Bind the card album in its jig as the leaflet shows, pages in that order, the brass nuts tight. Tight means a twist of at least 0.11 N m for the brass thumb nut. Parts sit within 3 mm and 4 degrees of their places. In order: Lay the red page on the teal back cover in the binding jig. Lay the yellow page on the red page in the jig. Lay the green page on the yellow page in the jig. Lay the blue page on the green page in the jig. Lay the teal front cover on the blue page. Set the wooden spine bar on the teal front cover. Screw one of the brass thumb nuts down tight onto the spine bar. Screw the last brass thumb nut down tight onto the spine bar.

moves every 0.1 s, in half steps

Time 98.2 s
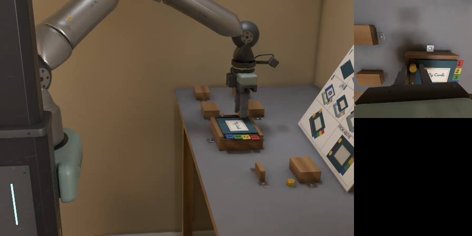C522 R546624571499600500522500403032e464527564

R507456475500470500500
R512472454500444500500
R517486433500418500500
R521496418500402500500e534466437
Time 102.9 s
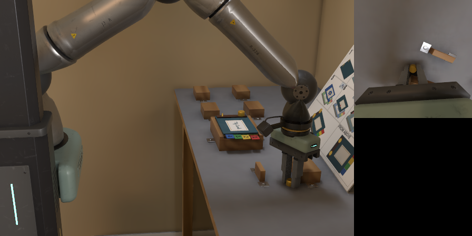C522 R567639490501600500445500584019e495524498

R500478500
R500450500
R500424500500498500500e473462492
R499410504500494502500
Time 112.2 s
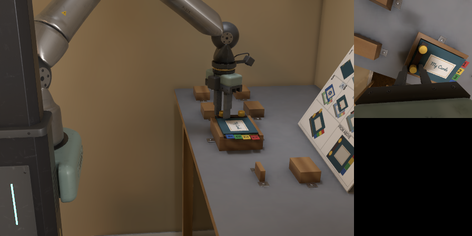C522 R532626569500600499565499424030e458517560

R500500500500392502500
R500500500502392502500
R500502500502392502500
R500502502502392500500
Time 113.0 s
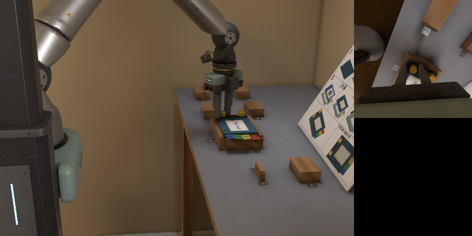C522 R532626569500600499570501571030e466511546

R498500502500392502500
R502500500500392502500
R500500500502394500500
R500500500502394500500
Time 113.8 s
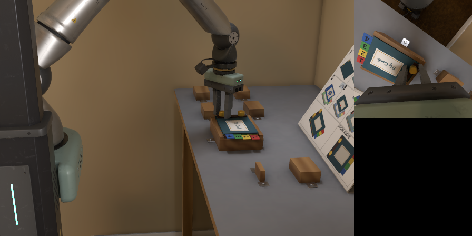C522 R532626569500600499424500564030e474509532

R500500502500394502500
R500500500500394502500e523506463
R500500498500392500500
R500502498500392500500
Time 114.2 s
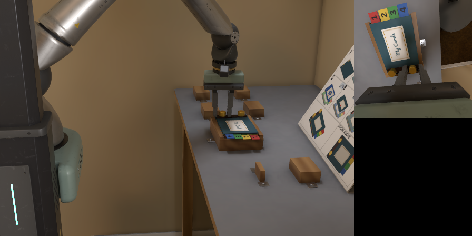C522 R532626569500600499401500488030e479510524

R500502500500394502500
R500500500500394502500
R500500502502392502500
R500500500502392502500
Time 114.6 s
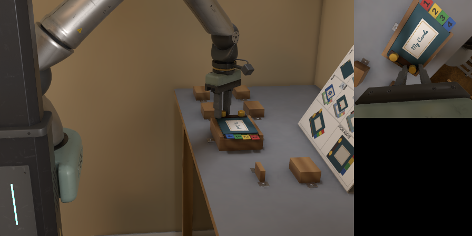C522 R532626569499600499441499419030e483512518

R502502500500394500500
R500500500500394500500
R500500500500392502500e524518465
R500500498500392502500
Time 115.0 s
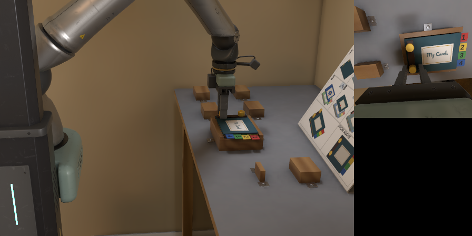C522 R532626569499600499520499402030e488516511

R500500500500394500500
R500500500502400500482
R500502500502432502500e518520471
R500502500500470502500
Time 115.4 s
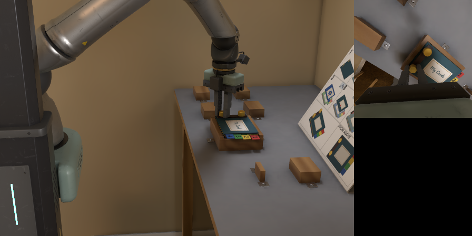C522 R532626569500600499578500437019e492520504

R500500500500490500500e507510491
hold
hold
hold
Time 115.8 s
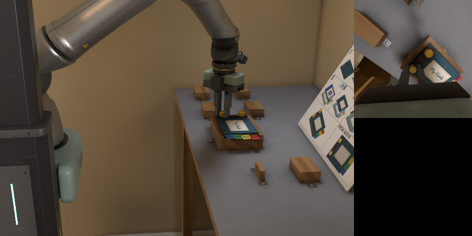C522 R532626569500600499581500441019e493521503

hold
hold
R500500500500546500500
R500500500500592500500
R500502500500608500500
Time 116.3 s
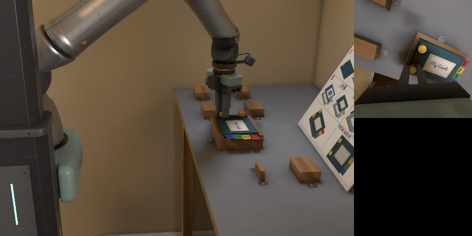C522 R532626569499600500547500412019e491519506

R500502500498608498500
R500502500498606498500
R500502500498606498500
R500500498498608500500
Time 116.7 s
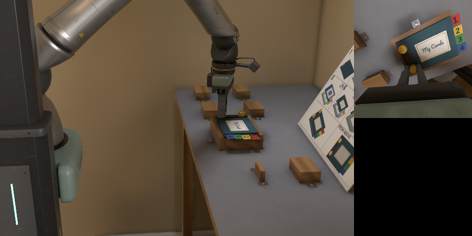C522 R532626569500600499467499405019e486514513

R500502498500608500500e483488526
R500502498500608498500
R500502498498606500500
R500502498498606500504
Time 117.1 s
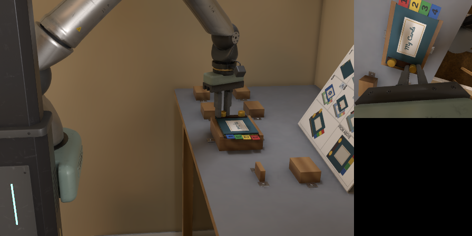C522 R532626570500600500408500460019e482511520

R500502498498608500500
R498502498498608500500
R498502498498608500500e484496528
R497502496498608500500
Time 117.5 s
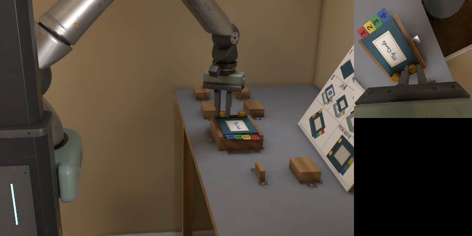C522 R532626569500600500409500541019e478510527

R497502496498606500500
R496502499498606500500
R496502499498608500500
R496502499498608500500
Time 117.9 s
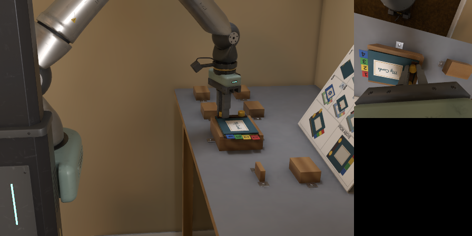C522 R533626569500600500468500595019e473509534

R496502499498606500500
R496502501500606500500
R496502501500608500500
R496502501498608500500e484506528
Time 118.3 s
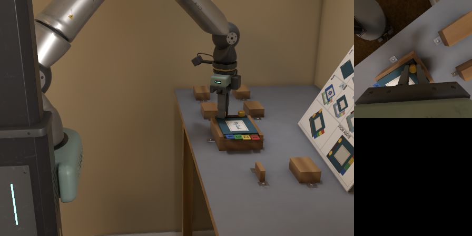C522 R533626569500600500548500588019e469510541

R496502503498606500500
R496502503500606500500
R496504503500608500500
R496504503500606500500
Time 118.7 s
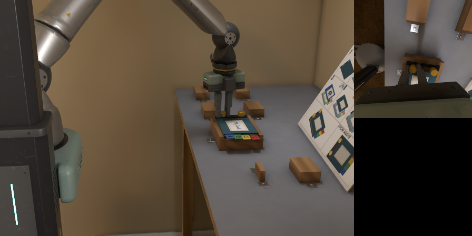C522 R532626569500600500597500525019e465512547

R496504503498606500500
R496504503498608500500
R498504502500608500500
R498504500500606500500
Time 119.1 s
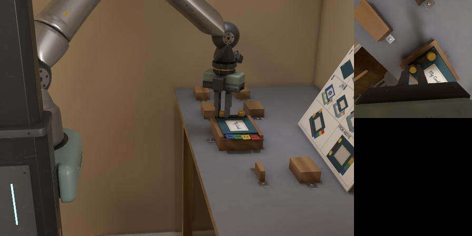C522 R532626569499600500584500446019e461515555

R498504500498608500500
R498504500498608500500e484518530
R498504500498600498512e482522535
R500504500498566500500e482524535
